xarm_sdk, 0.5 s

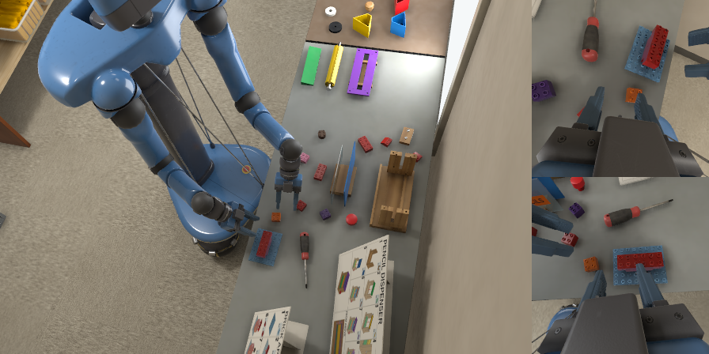R 499 -219 102, 61 28 -74, 42 -91 0, 50. L 548 -82 80, 22 -57 -79, -87 -48 11, 50. Base. Camera 1080 -596 1779, -35 30 -89, 81 57 -13
right.set_servo_cartesian([499.2, -219.0, 101.9, 179.6, -42.3, 25.3])
right.set_gripper_position(456)
left.set_servo_cartesian([548.0, -82.1, 80.2, 172.3, -37.3, -56.4])
left.set_gripper_position(456)
base.move(0.0, 0.0, 0.0)

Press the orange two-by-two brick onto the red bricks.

right.set_servo_cartesian([502.2, -138.3, 73.1, 179.8, -41.7, 31.5])
left.set_servo_cartesian([526.7, 44.4, 79.9, 171.8, -34.7, -47.6])
base.move(-0.1, -0.1, 0.0)
